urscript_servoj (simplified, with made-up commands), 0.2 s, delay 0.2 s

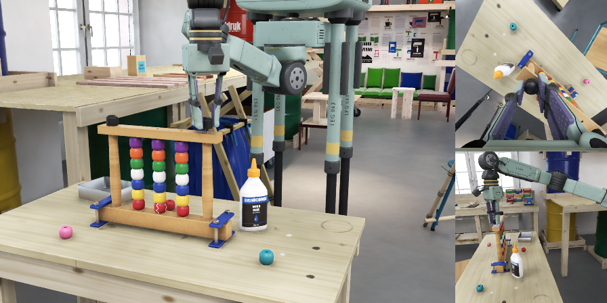R joints 23 109 -88 53 -76 103 -11, 865 51 257, 0 0 -100, 67 -74 0, 24. Torso joints 611. Camera 1731 499 414, -88 -41 -23, -42 91 0
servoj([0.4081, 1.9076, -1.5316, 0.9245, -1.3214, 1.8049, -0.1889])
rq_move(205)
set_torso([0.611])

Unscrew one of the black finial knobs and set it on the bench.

servoj([0.4016, 1.9454, -1.5178, 0.8954, -1.3035, 1.8439, -0.1726])
rq_move(255)
